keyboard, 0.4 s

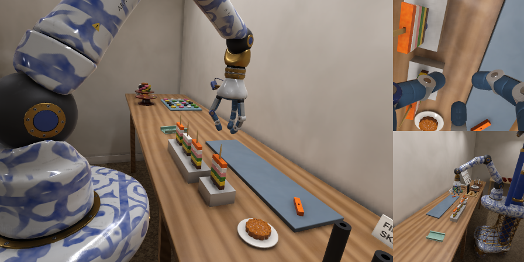R 112 204 688, -2 100 -1, 100 2 8, 33, tips 0 -25 146, 21 12 146, -21 12 147. Base. Camera 383, 2 31 95, 100 -7 0

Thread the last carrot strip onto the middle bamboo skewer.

> d76 f43 s64 e7
